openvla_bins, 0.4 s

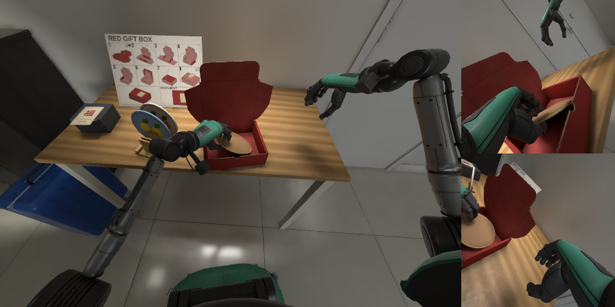R 265 -140 497, -11 51 85, -46 -79 41, 47, tips 15 16 124, 21 78 125, 4 77 125, -12 78 121, -28 80 109. L -25 -40 563, 32 24 91, -58 81 -1, 20, tips 16 -30 124, 22 -66 126, 4 -63 125, -12 -60 121, -27 -63 110. Base. Camera 1246, 2 -63 -77

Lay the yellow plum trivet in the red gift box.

128 128 128 128 128 128 124 128 128 128 128 128 128 128 128 128 128 128 128 128 128 128 125 143 145 108 112 138 117 127 135 128 127 128 128 128 125 128 128 120 128 128 123 128 128 128 128
